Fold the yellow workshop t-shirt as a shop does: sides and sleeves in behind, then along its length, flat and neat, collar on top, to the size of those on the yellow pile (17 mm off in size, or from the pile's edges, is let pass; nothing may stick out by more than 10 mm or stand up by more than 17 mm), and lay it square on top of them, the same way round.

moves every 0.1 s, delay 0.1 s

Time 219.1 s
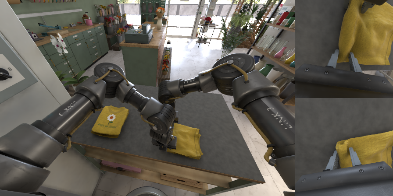C543 R535648343518598495594482473031e566543324 L526648312523596514595482473030e465554333

R499504500499500500497 L499503501499500499497
R499503500499500500500
R499504500499500500497 L499503501500500500497
hold
R498504500500500501497
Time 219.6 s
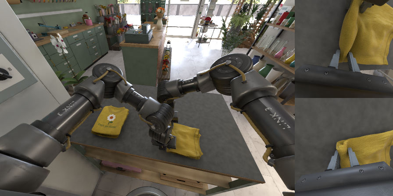C543 R535648343520598494594480473027e565543324 L526648312524596513594480473025e463555333

R500500501500500500500 L500500501500500500500
hold
hold
hold
hold
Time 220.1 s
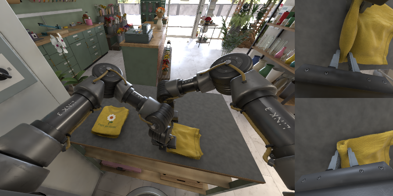C543 R535648342520598494594479472025e564543324 L526648312525596513594479473025e463554333

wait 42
R500503500 L500502500
hold
L500503501
R500503501
hold
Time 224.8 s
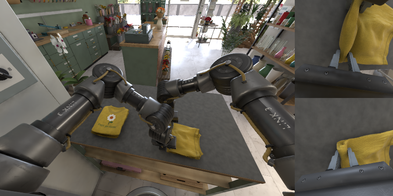C543 R535648343520598494594479472025e564543324 L526648312525596513594479473025e463555333

hold
R500503500500500500497 L500502501500500500497
R501503500500500500497 L501503500499500500497
R502504500500499499497 L501503500499500499497
R502504500499499498497 L502503500499500498500
R502503500499499497500 L502503500499500497497
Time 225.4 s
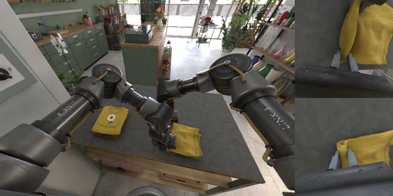C543 R535648343521598494594479473023e564543324 L526648312526596512594478473021e462555334

R503503500499500497497 L502503500499500497500
R504504500499500496500 L502503500499500497497
R504504499499500497497 L502503500499500497500
R503503499499500497500 L502503500499500497497
R503503500499500498497
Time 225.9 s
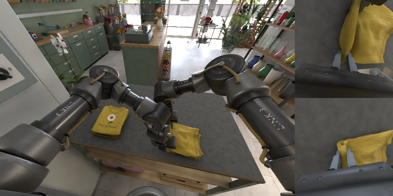C543 R536648342526596493593473473018e560543324 L527648312531594511593473474017e459557335

L502503500499500500497
R503504500500500500497
R503504500500500500500 L501502500500500500497
R502504500500500500497 L501503500500500500497
L501503500500500500497
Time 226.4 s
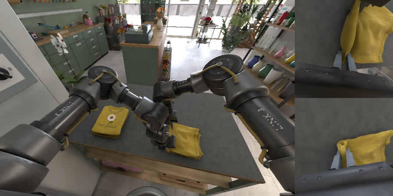C543 R536648342527596492592472473014e559544324 L528648312533594510592471474013e458558335

R501503500500500500497 L501503500500500501497
R502504500500500500497 L501503500500501501497
R502504500500500500497
L501504500499500500497
R501504501499499500497
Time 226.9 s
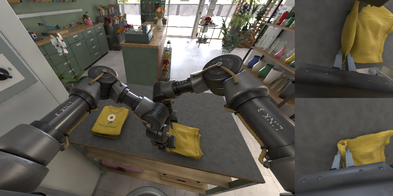C543 R536648342528596492592471473011e559544324 L528648312533594511592471473011e458557335

hold
hold
hold
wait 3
R502502501501500501500 L501502500500500501500
R502499500501501502500 L501499499500500502500
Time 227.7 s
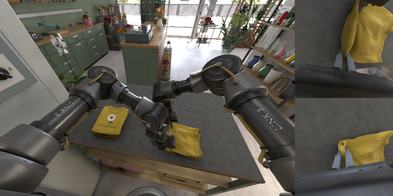C543 R536648342528596492592471474010e559544324 L528648312533594511592471474010e457558335

R503497500 L502497499
R503495500501500502500 L502495498500501503497
R503493500501500502497 L502493498
R503491500501500502500 L502491498501500502500
R503489499501500502500 L503490498501500502500
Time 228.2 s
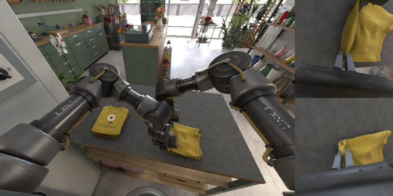C543 R537645342525597493593474473010e562541323 L528645311530595511593474473008e460555334

R503488499501500503500 L503489498501500503500
R504487499501500503500 L503488499500500503500
R504486499500500503500 L504486499501500503500
R504485499500500503500 L504485499501500503500
R504484498501500503500 L504484498501500504500
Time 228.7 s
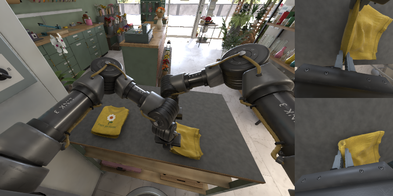C543 R539639341520598494594479473009e569536322 L530639310526596512594479473008e465549332

R505483498501500503500 L505483498
R505482498501500503500 L506481498501500503500
R506480499501500503500 L505480498501500503500
R506479499501500503500 L505479498501500504500
R506478498500500503500 L506479498501500504500
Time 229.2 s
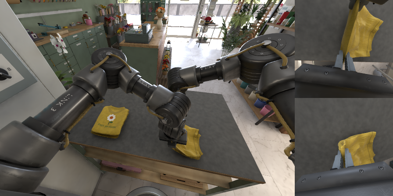C543 R541630340515599496595484472009e577530320 L532630309520597514595484473008e470540329

R506477498500500503500 L507477498501500503500
R507476498501500503500e516480490 L507476497501500503500
R507475498501500503500 L507475498501500503500e510476489
R508473498501500503500 L508473498501500503500e510469486
R507475497501500503500 L508474498500500503500e509466484
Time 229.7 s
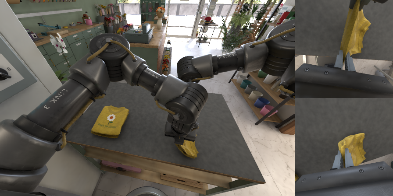C543 R545618340510599497595489472009e585521316 L536618309515598515596490472008e475530325

R505483498 L505483498500500502500e506476488
R502493499500500501500
hold
hold
hold
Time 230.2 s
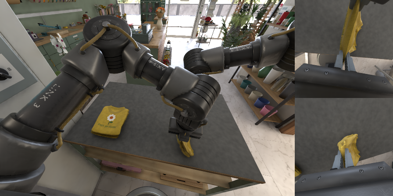C543 R546613339508600498596492472009e589516313 L537613308513598516596492472008e478521321

hold
hold
hold
hold
hold
R500500499
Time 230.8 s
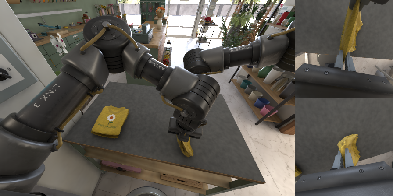C543 R546613339508600498596492472009e589516313 L537613308513598515596492472008e478521321

hold
hold
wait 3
R500490500 L500490500
R500481499500500501500 L500480500500500501500
R499474499 L500474500
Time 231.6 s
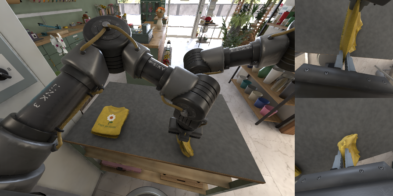C543 R546612339508600498596492472009e589516312 L537612308513598515596492472008e477521320

R499475499501500501500 L499475499501500501500
R500476501501501501500 L499477501501501501500
R500478501 L499478501500501502500
R500479502500501502500 L499479502500501502500e497479490
R499481501 L499481501e497475486
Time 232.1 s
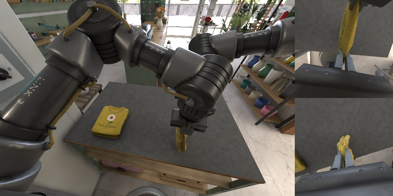C543 R546600339506600499596494471009e591509309 L537600309511598516596493472008e475513318

R500482501500501502500 L499483501501501501500e497478487
R499484500 L498484501501501502500
R499486501501501502500 L498486502
R499489502 L498489503500501502500
R500491503500503502500 L497491503500503502500
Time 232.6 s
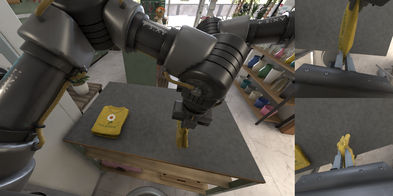C543 R546592340504600499595496470009e592504306 L537592309509598517595496470008e474503313

R500492503500504502500 L496492504500504502500
R501493504501506502500 L494493506501506502500
R501493505501508502500 L492493508501507502500
R501493506501510502500 L490493510501510502500
R500494507501512502500 L489494512501512502500
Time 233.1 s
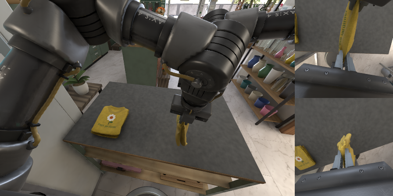C543 R546588341500600500593499463009e594503304 L534588312507598517593499463008e472501312

R500494508501513502500 L487495514501514503500
R500495508501514503500 L487494515502514503500
R500495508502516503500e504498498 L486494517502515502500
R501495507502517502500e501494496 L486495518502516502500
R500495508502517502500e499491495 L485496520502517502500
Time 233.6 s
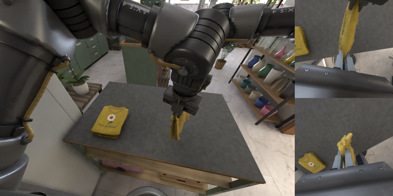C543 R547585345497600502582504443009e595504304 L528585319508598518582504443008e465498313

R499496508502517502500e500495496 L485497521502517503500
R499497508502517502500 L487497521502517502500
R500498507502517502500 L488498521502517502500
R500498507503516502500 L489498521502516502500
R500499507503516502500 L489499521502516502500
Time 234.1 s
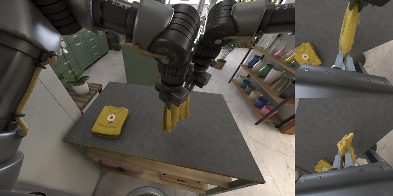C543 R547584349495600506562508422009e595502303 L522584329509598518563509422008e456497315

R499499507502515502500 L490499520502515501500
R499500507502514501500 L491499520503514501500
R499500507502514501500 L492500521503514501500
R499500507503514501500 L493500521503514501500
R499499508503515501500 L493500522502514501500
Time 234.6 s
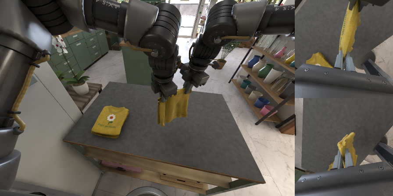C543 R546583352495599512541513410009e596504303 L517583339512597519541513410008e450498317

R498500508502514501500 L493499522503514501500
R498500508502514501500 L494499523503514501500
R497500508503514500500 L494500523503515500500
R497499508503515500500 L495500524502514500500
R497500509503515500500e490498502 L495499525503514500500
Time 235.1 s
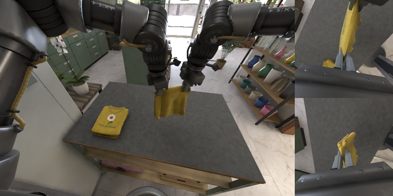C543 R545583356497598517518517403009e594505305 L514583350515597520518518403008e446499319

R497500509502515500500e489494500 L495499525503514500500
R497499509503515500500e486491499 L497500525503515500500
R497499509503515500500e486494501 L497500525503515500500
R497500510503514500500 L498500525503515500500
R496500511502514500500 L498499526503515500500
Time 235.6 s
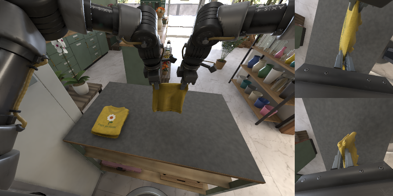C543 R544583361502598522494522403009e588503306 L512583363520596520494522403008e444501321

R496500511502515500500 L499500527503515500500
R495500511503516500500 L499500527503515499500
R495500511503515499500e480498503 L499500527502515499500
R495499511503515499500e475494501 L500499528503515499500
R495499512503515499500e474496502 L501499528503515499500
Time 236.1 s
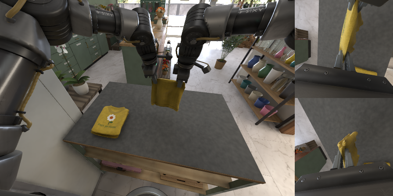C543 R542584366508597525470526408009e581504308 L512583375526595518470526408008e445505323

R495499512503516499500 L501500527503515499500
R494500513502516499500 L502500528502515499500
R494500514502515499500 L502500529502515499500
R494500513502514499500e472504504 L502500527502514499500
R496499509502510499500 L502500517502510499500
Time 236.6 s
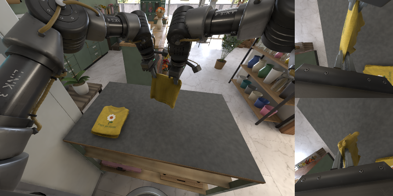C543 R539583372516595525448530420009e568504310 L512583389531594514449529419008e451511325

R498499503 L501499506
hold
L500499499
hold
hold
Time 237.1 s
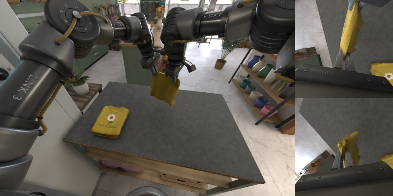C543 R538583375519595525442532425009e563505311 L513583394533593513442531425008e455514326

hold
hold
hold
hold
hold
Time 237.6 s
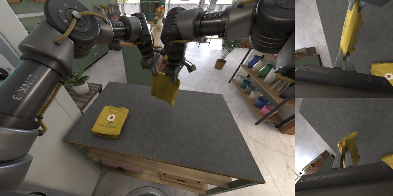C543 R538583375519595525442532425009e563505310 L513583394533593513442531425008e454514326

hold
hold
hold
hold
hold
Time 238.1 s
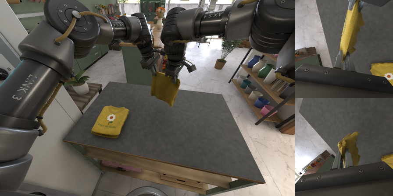C543 R538583375519595525442532425009e563505310 L513583394533593513442531425008e454514326

hold
hold
hold
hold
hold
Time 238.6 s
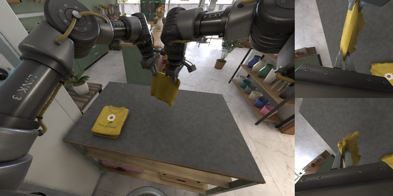C543 R538583375519595525442532425009e563505310 L513583394533593513442531425008e454514326

hold
hold
hold
hold
hold
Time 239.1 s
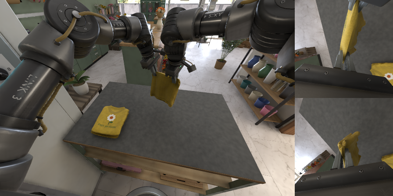C543 R538583375519595525442532425009e563505310 L513583394533593513442531425008e454514326

hold
hold
hold
hold
hold
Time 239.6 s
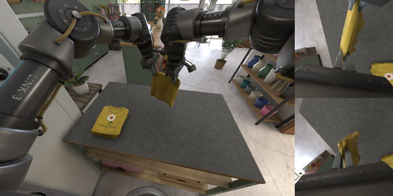C543 R538583375519595525442532425009e563505310 L513583394533593513442531425008e454514326

hold
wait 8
R510500500502501499500 L511500501502502498500
R519501499503503497500 L521501501504503497500
R526502499504504496500 L528502501505503497500
R526502499505504496500 L529502501505503497500
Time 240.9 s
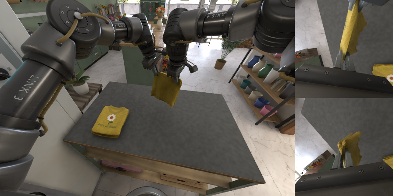C543 R542584375521594527442534426009e566504310 L517583394536592515442534426008e456515326

R526501499505503496500 L528501502505503496500
R524501499505503496500 L527501502505503496500
R524501499505503496500 L527501502505503496500
R524502499505504496500e513496496 L527502501505504496500
R526502499505504496500 L528502501505504496500
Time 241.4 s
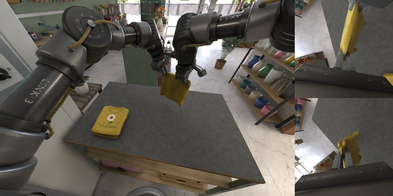C543 R554585374529590533441544432009e574504309 L530584395541589520441543432008e462518326

R525501499505503496500 L527501502505503496500
R525501499505503496500 L528501502505503496500
R525501499505503497500 L527501502505503496500
R525502498505504496500 L528502502505503496500
R525501498505504496500 L527502502505503496500
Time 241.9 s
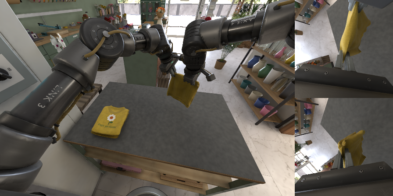C543 R566586374536585538440553440009e580503308 L544585396548584524440552439008e469524326

R524501499505503496500 L527502501505504496500
R525501499505503496500 L527501502505504496500
R525502499505503496500e509499497 L527501502505503496500
R523502499504503496500 L526501502505503496500
R515500499503502498500 L517500501
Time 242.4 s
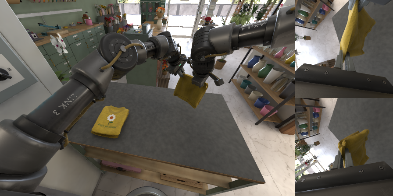C543 R578587373544579543441561447009e586504307 L557586397555579528440560447008e478531324

hold
R500499500 L500499500501500499500
hold
hold
hold
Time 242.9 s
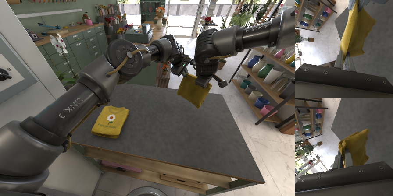C543 R582587373546577544441563450008e588503306 L561587397558576529441563450008e481533323

hold
hold
L500500501
hold
hold
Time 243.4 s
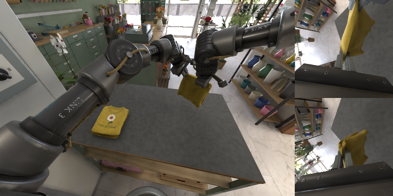C543 R582587373546577544441563450008e588503306 L561587397558576529441564450008e481533323

hold
hold
hold
hold
B500500503
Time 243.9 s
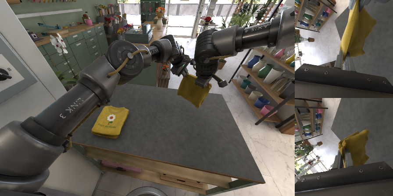C543 R582587373546577544441563450008e588503306 L561587397558576529441564450008e481534323

B500500512
B500500526
R498499500 L497499501 B500500540
R496499501 B500500551
B500500561
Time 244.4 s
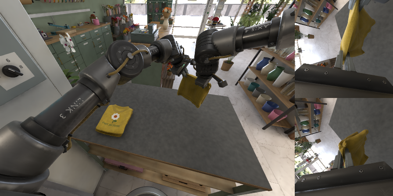C543 R582587373545578544441563450009e587503306 L561587397557577529441563450008e480534323

B500500569
R499499500 L499499500 B500500575
B500500579
R498499500 L498500500500499500500 B500500581
B500500580
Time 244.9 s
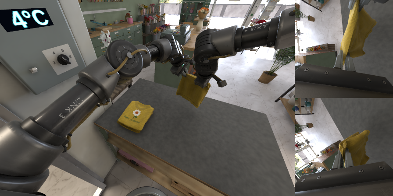C543 R582587373546578544441563450008e587503306 L561587397558576529441563450008e480534323

B500500578
B500500573
B500500566
R501500499 L501499499 B500500557
R501500499 L501499499 B500500546
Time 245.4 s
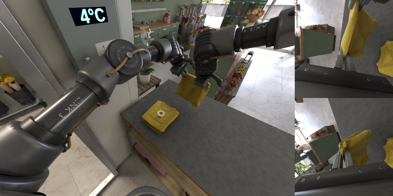C543 R581587373546577544441563450008e587503306 L561587397557576529441563450008e481533323

L502499499 B500500534
R502500498 B500500521
L503500499
R503499499 L503500499
hold
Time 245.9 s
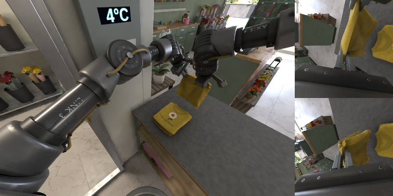C543 R582587373546577544441563450008e588504306 L561587397557576529441563450008e481534323

L500500500500500500500
hold
hold
R499500499
hold
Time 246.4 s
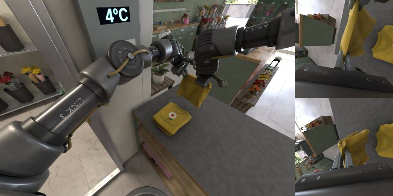C543 R582587373546577544441563450008e588503306 L561587397557576529441563450008e481534323

hold
hold
hold
hold
hold
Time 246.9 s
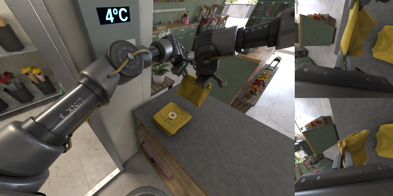C543 R582587373546577544441563450008e588503306 L561587397557577529441563450008e481534323

hold
hold
hold
hold
hold
